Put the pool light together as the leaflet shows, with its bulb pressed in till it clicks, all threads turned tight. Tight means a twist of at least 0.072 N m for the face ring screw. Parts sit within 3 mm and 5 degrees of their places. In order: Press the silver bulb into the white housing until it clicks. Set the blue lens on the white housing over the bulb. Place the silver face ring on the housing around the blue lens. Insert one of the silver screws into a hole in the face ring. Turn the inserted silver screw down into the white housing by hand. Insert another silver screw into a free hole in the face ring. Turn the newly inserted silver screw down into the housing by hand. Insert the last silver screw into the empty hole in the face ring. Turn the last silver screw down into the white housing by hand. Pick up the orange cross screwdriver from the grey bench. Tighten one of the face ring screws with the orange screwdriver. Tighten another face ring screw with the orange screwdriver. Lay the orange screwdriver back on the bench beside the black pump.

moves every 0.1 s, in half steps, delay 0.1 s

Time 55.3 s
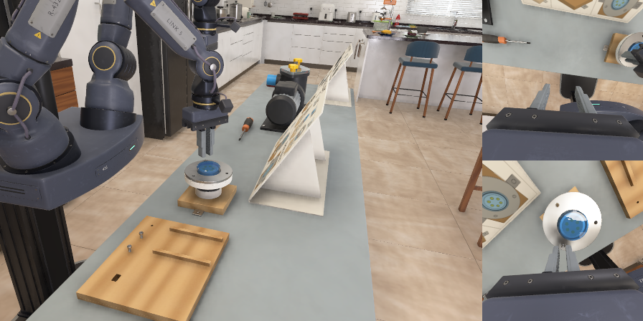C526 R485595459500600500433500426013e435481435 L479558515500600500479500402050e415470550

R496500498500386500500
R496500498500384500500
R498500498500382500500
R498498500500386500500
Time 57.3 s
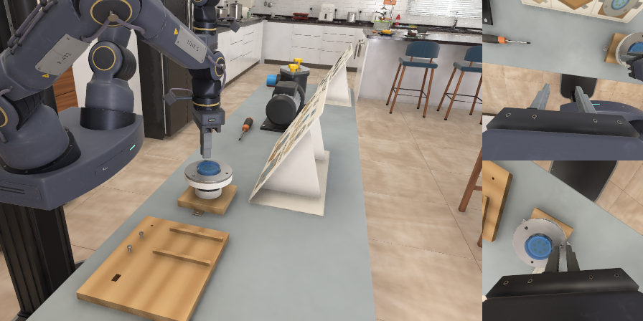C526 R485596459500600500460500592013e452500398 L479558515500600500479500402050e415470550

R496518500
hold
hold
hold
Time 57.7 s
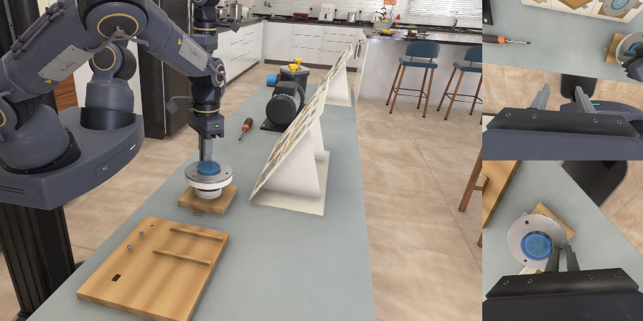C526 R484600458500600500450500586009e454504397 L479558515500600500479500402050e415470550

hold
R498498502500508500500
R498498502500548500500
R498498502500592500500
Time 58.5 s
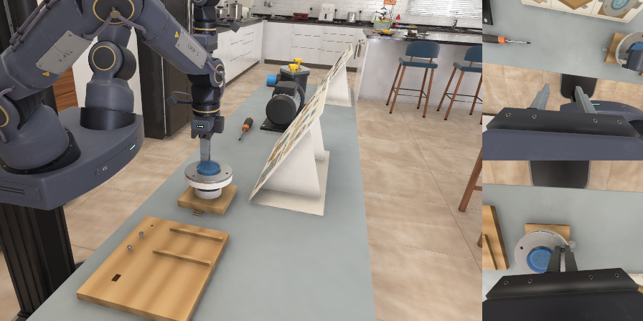C526 R484600458500600500525500597008e451498402 L479558515500600500479500402050e415470550

R498498502500618500500
R498498502500618500500
R498498502500614500500
R498498502500616500500
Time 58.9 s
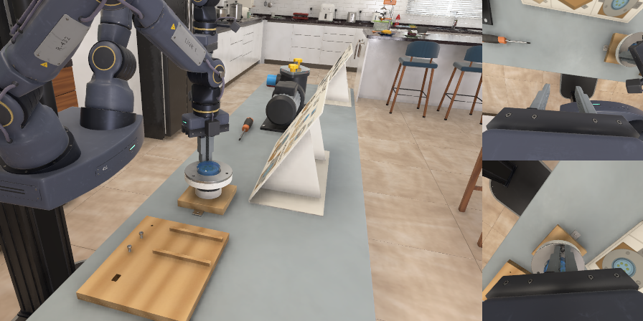C526 R484600458500600500590500544008e448492409 L479558515500600500479500402050e415470550

R498498502500616500500
R498498502500614500500
R498498502500616500500e486484532
R498498502500616498500
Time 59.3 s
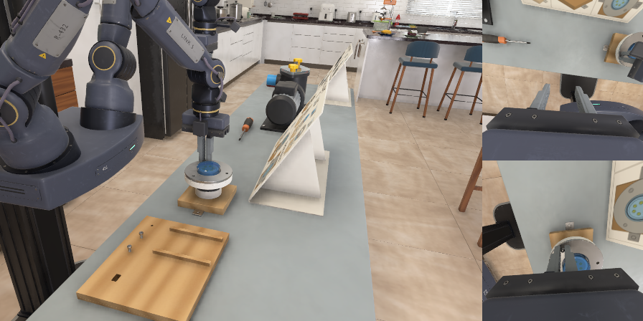C526 R484600458500600500592500460008e445488416 L479558515500600500479500402050e415470550

R498498502500616498500
R498498502500618500500
R498498502500616500500
R498498502500614500500
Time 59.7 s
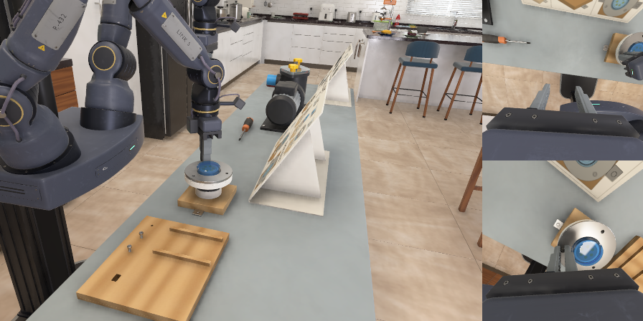C526 R484600458500600500538500408008e442485424 L479558515500600500479500402050e415470550

R498498502500616500500
R498498502500618500500
R498498502500616500500
R498498500500614500500
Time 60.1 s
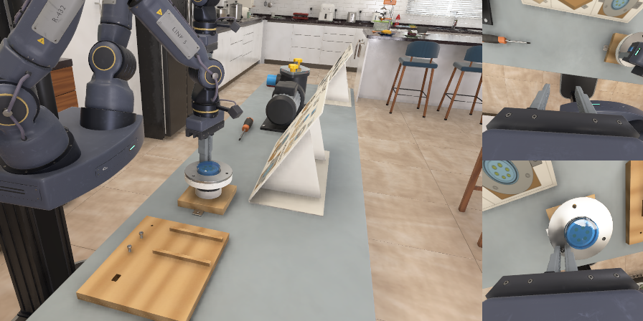C526 R484600458500600500445500417008e438483433 L479558515500600500479500402050e415470550

R498498500500616500500
R498498500500616500500
R498498500498616500500
R498498500498618500500
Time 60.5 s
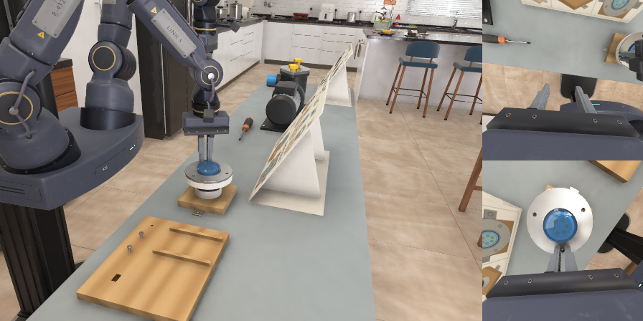C526 R484600458500600500401500486008e435482443 L479558515500600500479500402050e415470550

R498498500500616500500e484506544
R498498500500616500500
R498498500500616500500
R498498500500608500500
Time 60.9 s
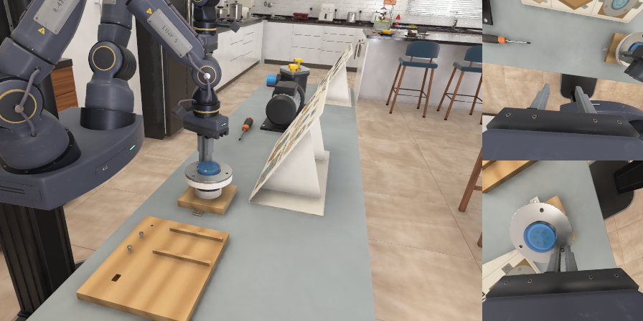C526 R484600458500600500426500567008e431484453 L479558515500600500479500402050e415470550

R498498500500570500500
R498498500500524500500
hold
hold
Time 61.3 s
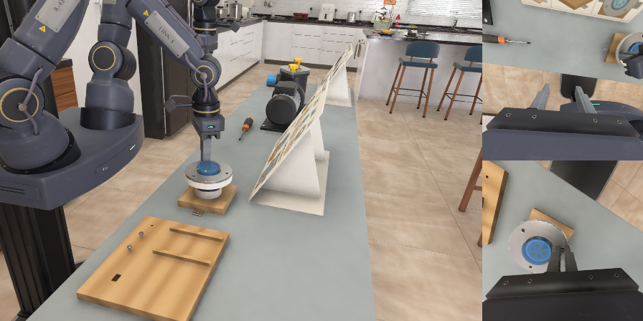C526 R484600458500600500469500595008e429486460 L479558515500600500479500402050e415470550

R498498500500498500510
R498498500500498500505
hold
hold
R498496498
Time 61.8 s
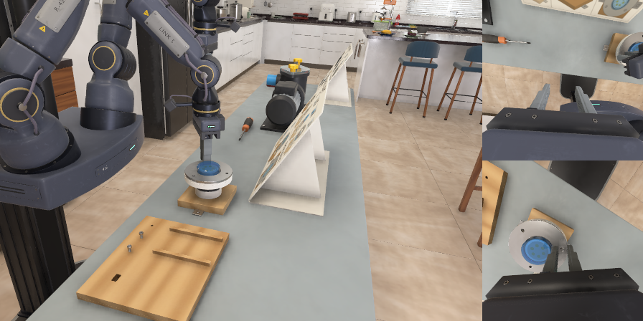C526 R485599459500600500470500595016e429486460 L479558515500600500479500402050e415470550

R498486498
R498476498500490500500
R496476498500452500500
R496486498500410500500
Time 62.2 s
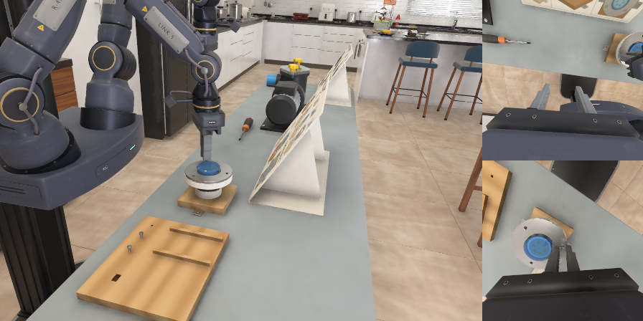C526 R485596459500600500463500593013e427485459 L479558515500600500479500402050e415470550

R498494498500386500500
R498498500500384500500
R498498500502386500500
R498498498502384500500
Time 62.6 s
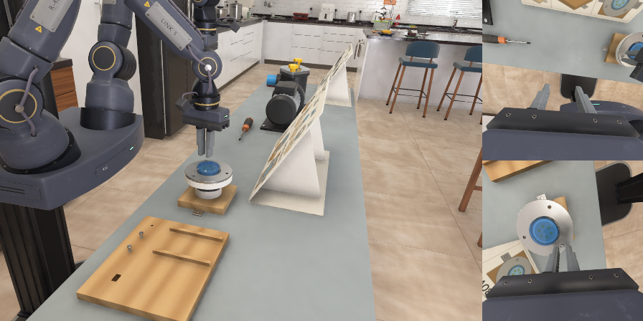C526 R484595459500600500407500536013e429481450 L479558515500600500479500402050e415470550

R498498498500386500500
R498498500500384500500
R498498500500384500500
R498498498500384500500
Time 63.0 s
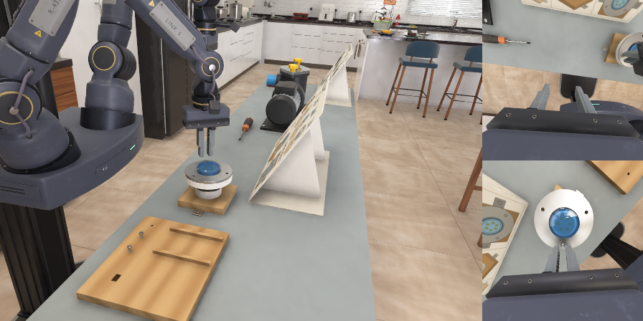C526 R484595459500600500412500453013e433480440 L479558515500600500479500402050e415470550

R498500498500384500500
R498500498500386500500
R498498498500384500500
R498498500500384500500
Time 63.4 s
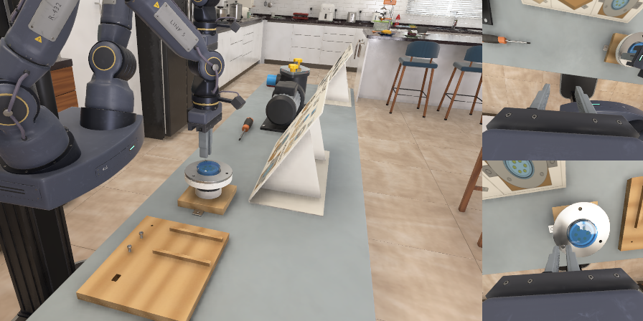C526 R485595459500600499469500405013e436481431 L479558515500600500479500402050e415470550

R498500500500386500500
R498500500500384502500
R496498498500386502500
R498498498502386500500
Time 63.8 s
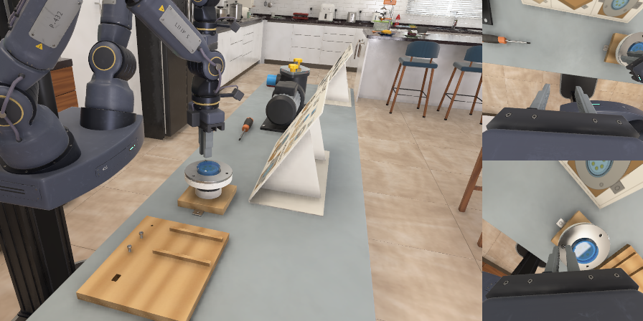C526 R485595459500600500562500421013e440483422 L479558515500600500479500402050e415470550

R498500500502386500500
R498500500500386500500
R498498500500386500500
R498498498500386498500
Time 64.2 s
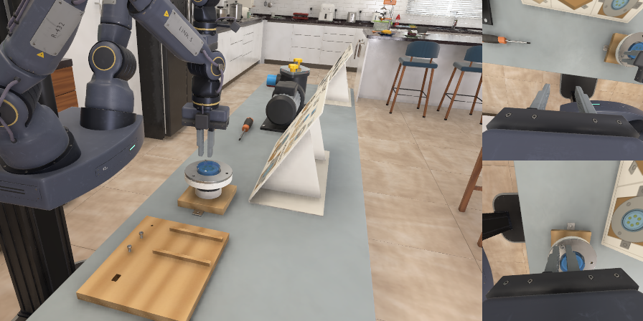C526 R484595459500600500600500496013e444487414 L479558515500600500479500402050e415470550

R498500498500386498500
R498500500500384500500
R498500500500382500500
R498498500500386500500
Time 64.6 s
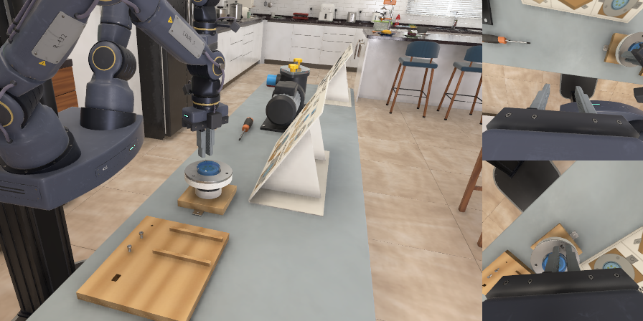C526 R485595459500600500569500573013e447491407 L479558515500600500479500402050e415470550

R496498498500384500500
R498500498500386500500
R498504500500384500500
R498508500500392500500
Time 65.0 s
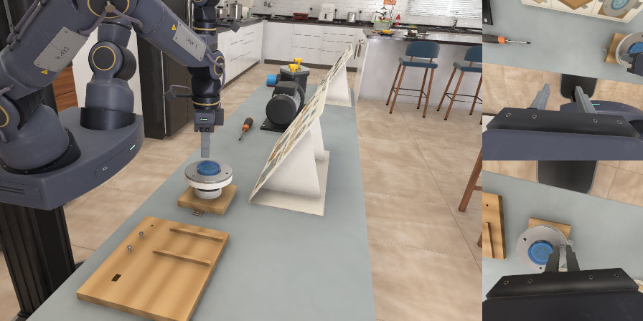C526 R484595458500600500489500599013e450497401 L479558515500600500479500402050e415470550

R498518500500432500500
R498524500502476500487
R498518500
hold
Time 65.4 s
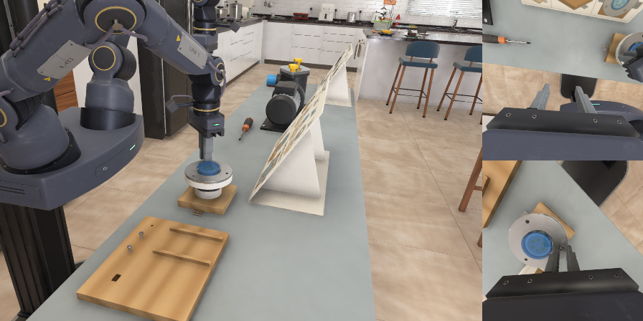C526 R485599459500600500450500586013e453502398 L479558515500600500479500402050e415470550

hold
hold
hold
R496498500500508500500
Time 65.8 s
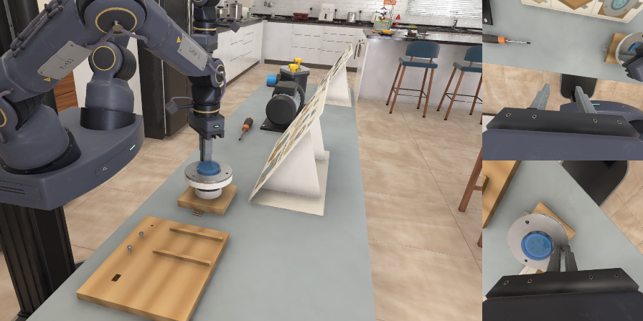C526 R485600458500600500450500586008e453502398 L479558515500600500479500402050e415470550

R496498500500548500500
R496498500500592500500
R496498502500612500500
R496498502500616500500
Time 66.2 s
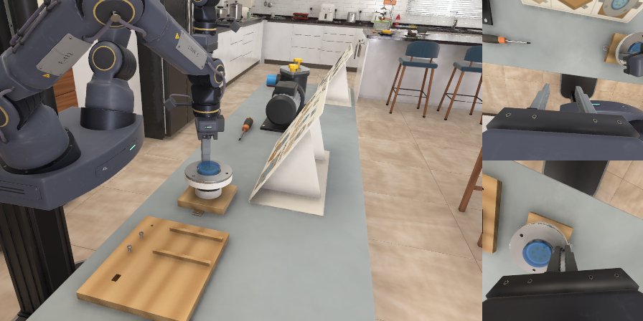C526 R485600458500600500493500600008e452499400 L479558515500600500479500402050e415470550

R496498502500616500500
R496498502500618500500
R496498502500616500500
R496498502502616500500
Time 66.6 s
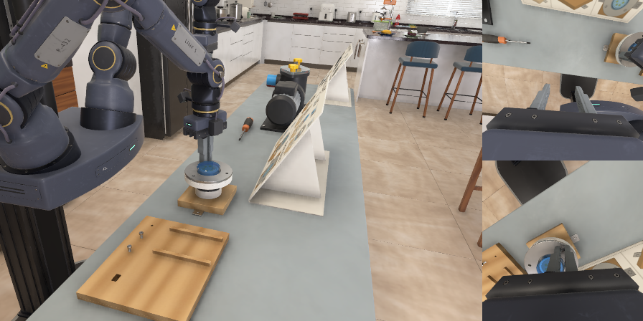C526 R485600458500600500571500571008e449494407 L479558515500600500479500402050e415470550

R496498502502618500500
R498498502500618500500
R498498504500618500500
R498498504500616500500
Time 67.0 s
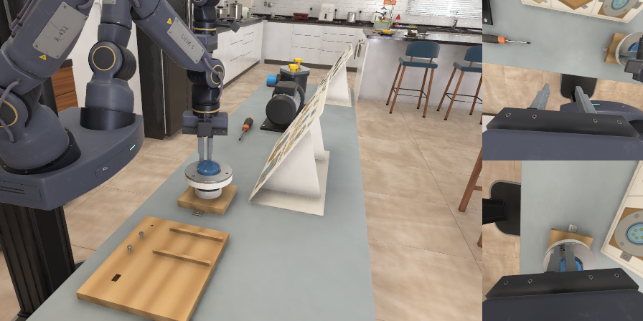C526 R484600458500600500600500492008e446489414 L479558515500600500479500402050e415470550

R498498504500618500500
R498498502500620500500
R498498502500618498500
R500498502500616498500
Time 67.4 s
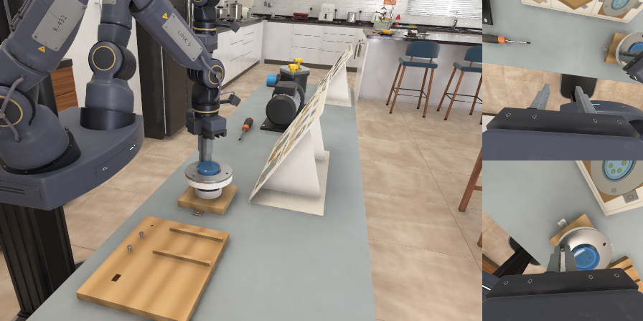C526 R484600458500600500558500419008e443486422 L479558515500600500479500402050e415470550

R500498502500618500500
R500498502500616500500
R500498502500618500500
R500498502500618498500
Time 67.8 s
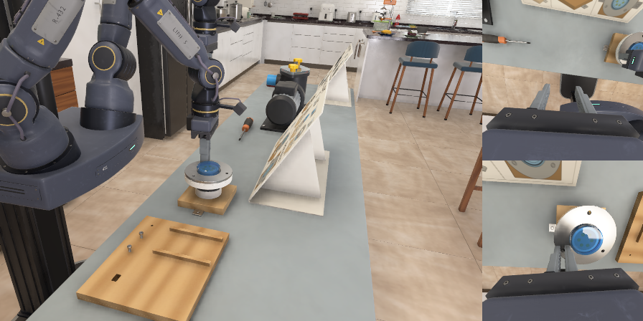C526 R484600458499600500486500401008e439483431 L479558515500600500479500402050e415470550

R500498500500616498500
R500498500500616500500
R498498500500616500500
R498498500500618500500
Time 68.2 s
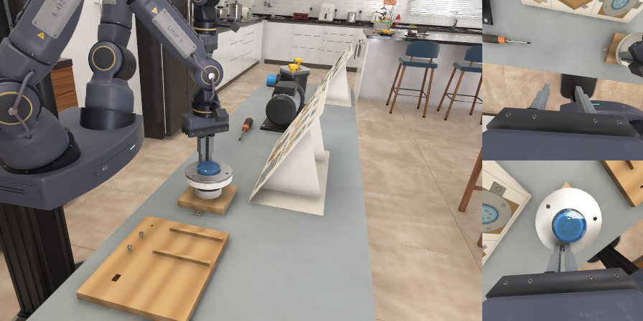C526 R484600458500600500410500455008e436482440 L479558515500600500479500402050e415470550

R498498500498618500500
R498498500498614500500e486506544
R498498500500616500500
R498498500500614500500
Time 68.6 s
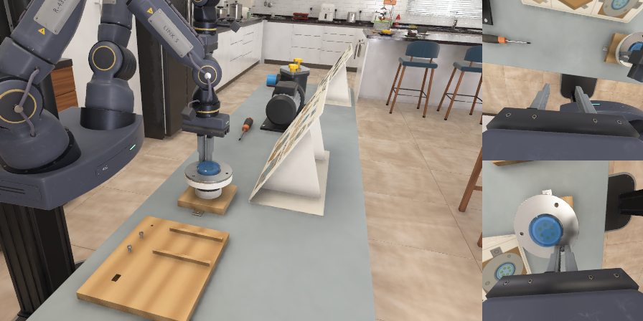C526 R485600458500600500409500541008e432483451 L479558515500600500479500402050e415470550

R498498500500614500500
R496498500500608500500
R496498500500568500500
R496498500500524500500
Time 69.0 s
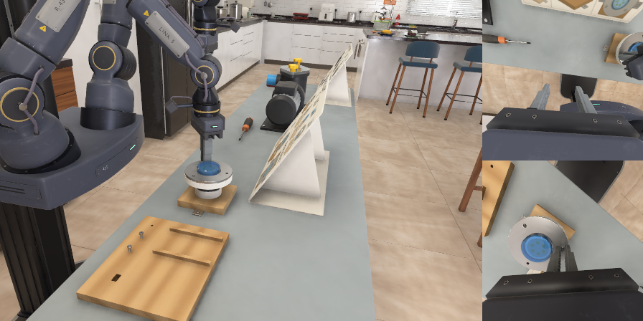C526 R485600458500600500465500594008e429486461 L479558515500600500479500402050e415470550

hold
hold
R496500500500498500510
R496500500500498500506
hold
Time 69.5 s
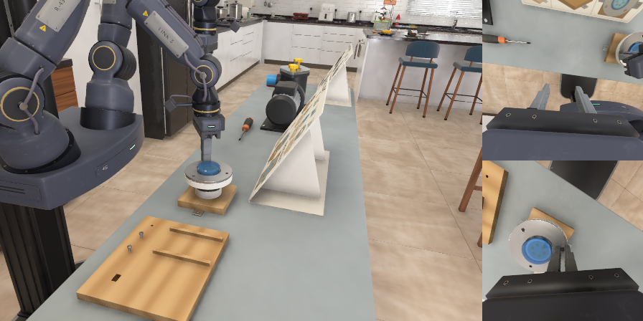C526 R485599458500600500470500595007e428487462 L479558515500600500479500402050e415470550

hold
R494486492500492500507
R490460484500476500500
R480450464500452500500
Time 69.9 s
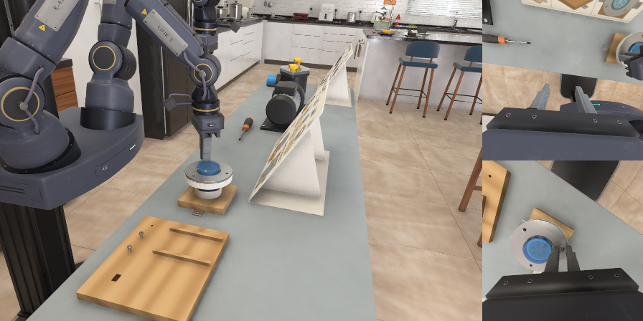C526 R484597458500600500465500594013e427486462 L479558515500600500479500402050e415470550

R470464436500424500500
R460484418500406500500
R456494412500402500500
R454498408500400500500
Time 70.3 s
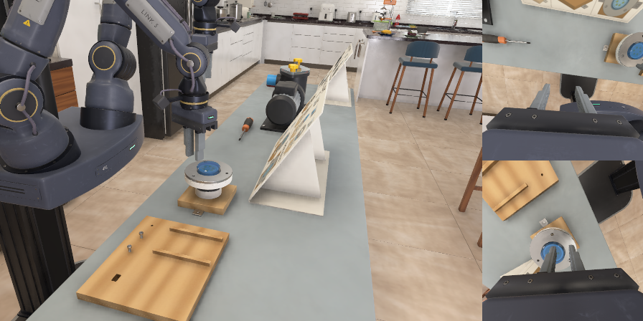C526 R477591444500600500419500559024e423477447 L479558515500600500479500402050e415470550

R456498410500400500500
R454498408498398502500
R456498410498402500500
R458506414500402500500
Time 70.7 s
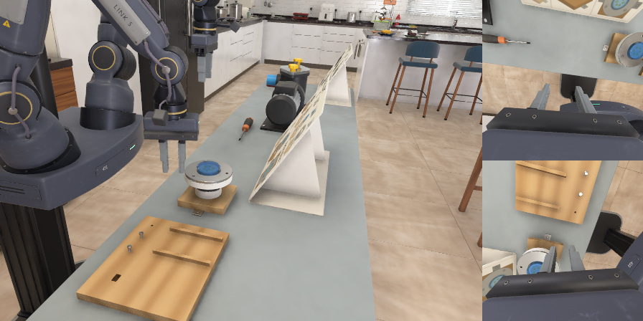C526 R468591424500600500401500488024e420471425 L479558515500600500479500402050e415470550

R460516418500402500500
R460532422498400500500
R464548428498400500500
R470560442500412502500
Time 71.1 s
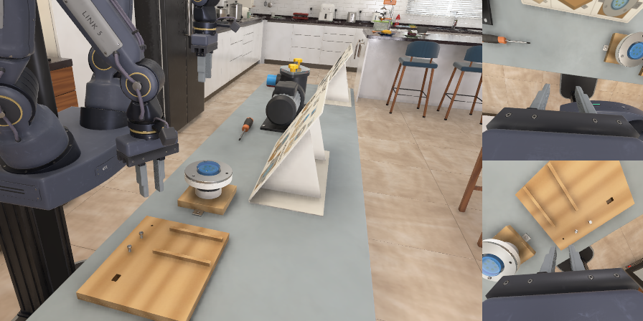C526 R460596407500600500435500424024e416471408 L479558515500600500479500402050e415470550

R480558464500442502500
R488546480500466500500
R494520494500486498500
hold
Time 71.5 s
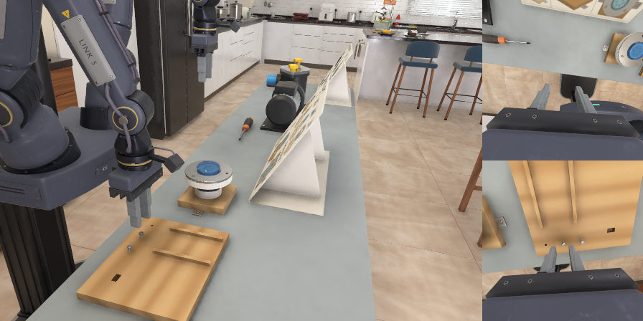C526 R456607400500600501468500405024e424477400 L479558515500600500479500402050e415470550

R498498500
hold
R498506498
R498520500
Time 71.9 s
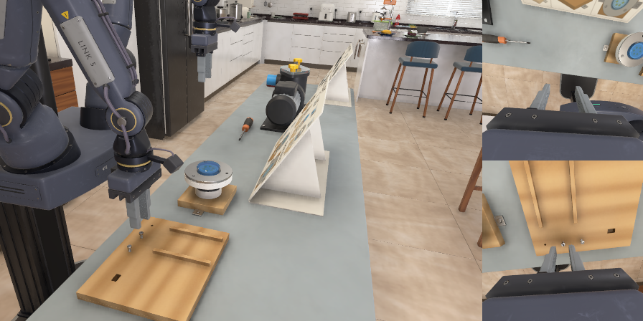C526 R456607400500600500469501405024e424477399 L479558515500600500479500402050e415470550

R498530500
R498532500498500500500
R498524498
R498510500
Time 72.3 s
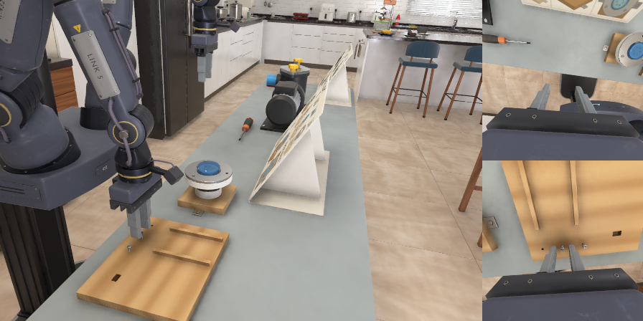C526 R456614400500600500469500405024e430480400 L479558515500600500479500402050e415470550

R498502500
hold
hold
R498498500500500500476
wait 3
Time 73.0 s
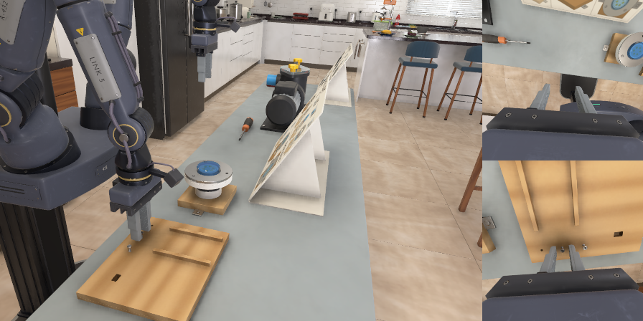C526 R456615400500600500469500405024e432481400 L479558515500600500479500402050e415470550

hold
hold
hold
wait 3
R500484502500498500500
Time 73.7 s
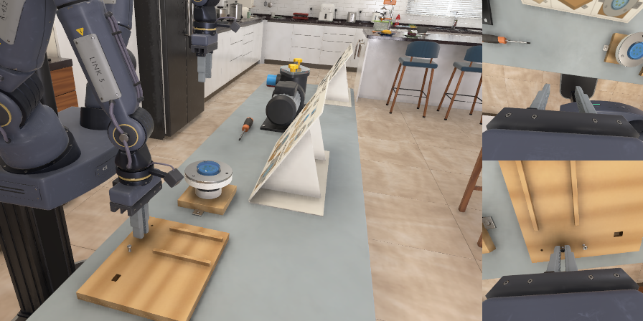C526 R456615400500600500469500405008e432481400 L479558515500600500479500402050e415470550

R502466504500490500500
R508456512500464500500
R518456520500436500500
R524454524500416500500
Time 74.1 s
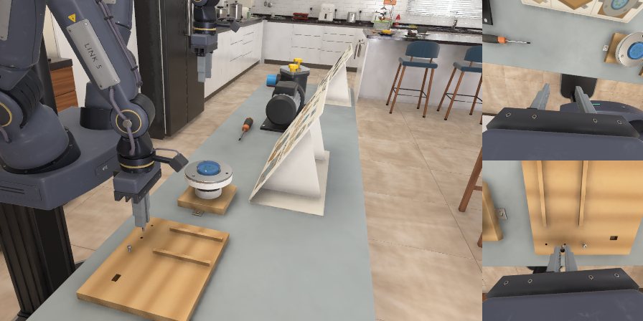C526 R457607401500600500487500401008e426478400 L479558515500600500479500402050e415470550

R526450528500406500500
R526452528500404500500
R528454530500402500500
R530458532502402500500
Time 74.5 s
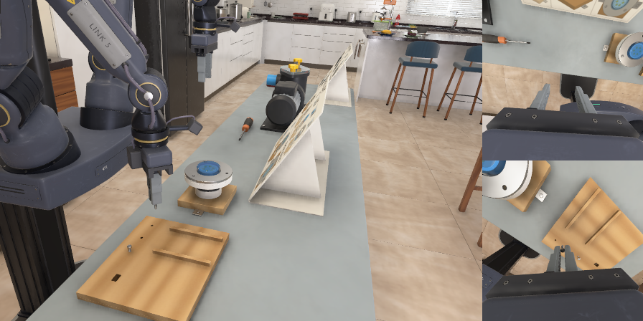C526 R464597407500600499555499416008e419476396 L479558515500600500479500402050e415470550

R532462534500402500500
R534470536500400500500
R536476540500402500500
R538482542500402500500
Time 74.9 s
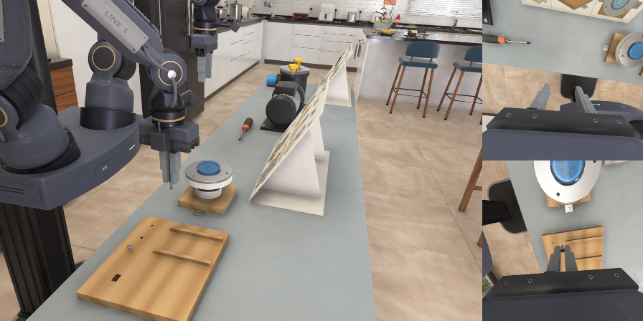C526 R471590415500600500597500475008e418476394 L479558515500600500479500402050e415470550

R540488542500402500500
R542492544502402500500
R542496546502402500500
R542498546500402498500
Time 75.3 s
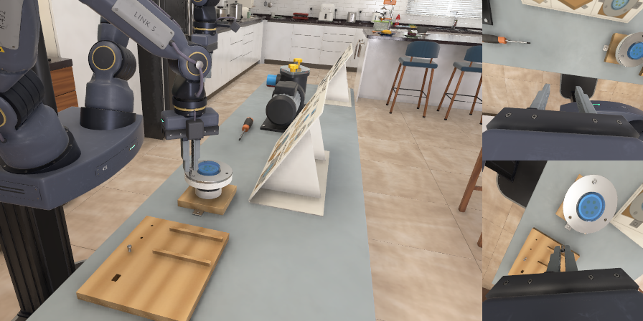C526 R480587424499600500588500547008e426480393 L479558515500600500479500402050e415470550

R544500546500400498500
R544500546500402500500
R544500546500402500500
R542498546502402498500
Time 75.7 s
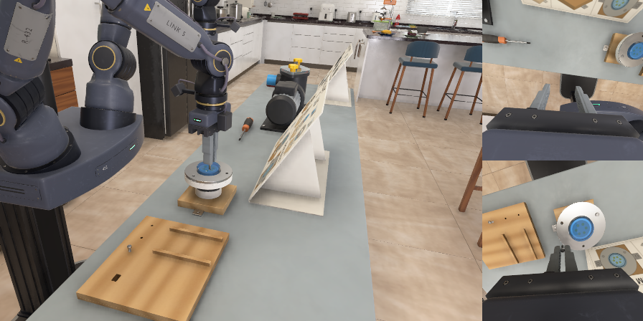C526 R490588434499600500533501594008e436487393 L479558515500600500479500402050e415470550

R540502544502406498500
R532518534500426500500
R520532522500448500500
R508524510500472498500
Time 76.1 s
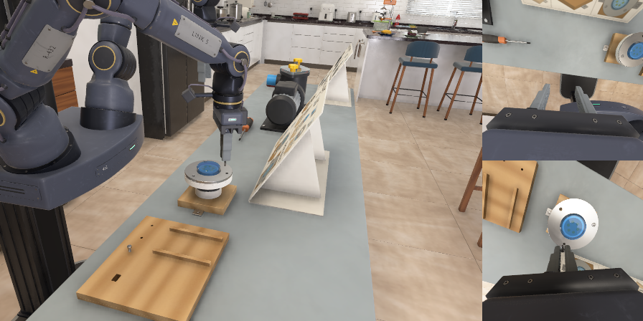C526 R498590443499600500473500596008e446496394 L479558515500600500479500402050e415470550

hold
hold
hold
R498506500
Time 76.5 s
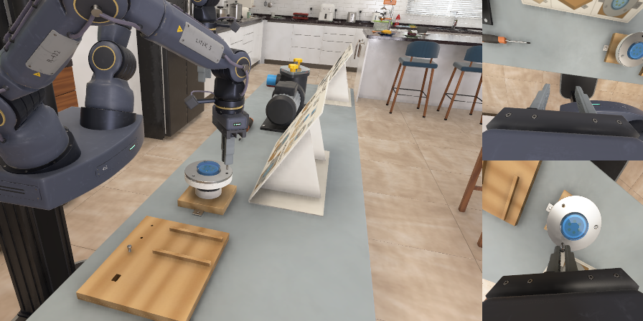C526 R499592443500600500465500594008e448498395 L479558515500600500479500402050e415470550

R496514500
R496516500
R498514498
R498512498
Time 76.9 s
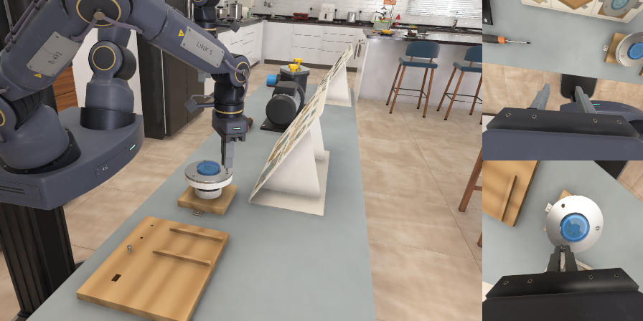C526 R499595443500600500465500594008e449499395 L479558515500600500479500402050e415470550

R498510500
R498506500
hold
hold
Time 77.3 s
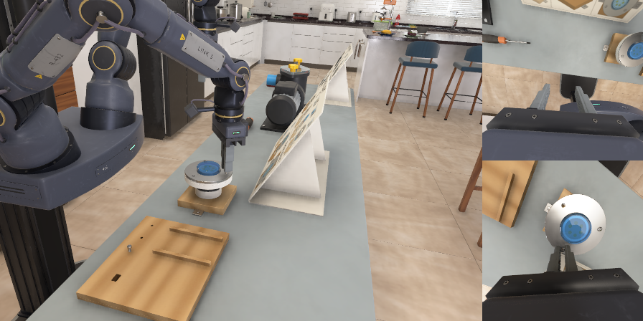C526 R499597443500600500466500594008e450500395 L479558515500600500479500402050e415470550

R498508500
R498516500
hold
hold
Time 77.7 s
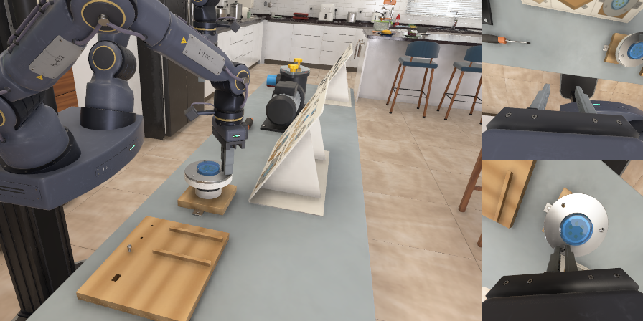C526 R499599443500600500466500594008e451501395 L479558515500600500479500402050e415470550

R498502500500548500500
R498502500500596500500
R498502500500616500500
R498502500500618500500
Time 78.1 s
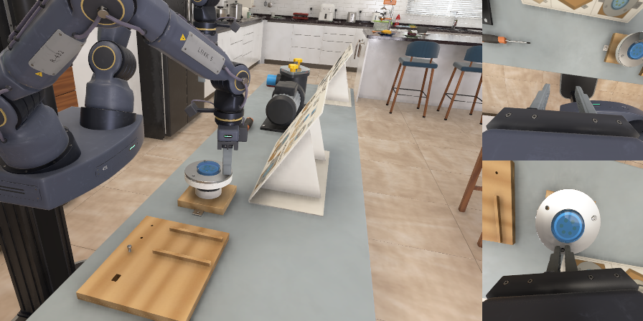C526 R499599443500600500510500600008e451499398 L479558515500600500479500402050e415470550

R498502500500618500500
R498502500500616500500
R498502500500616500500
R498502500500616500500
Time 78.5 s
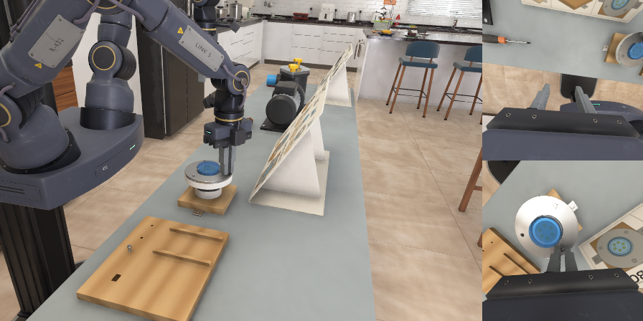C526 R499599443500600500582500558008e449494404 L479558515500600500479500402050e415470550

R498502500500618500500
R498502498500616500500
R498502498500618500500
R498502498500616500500
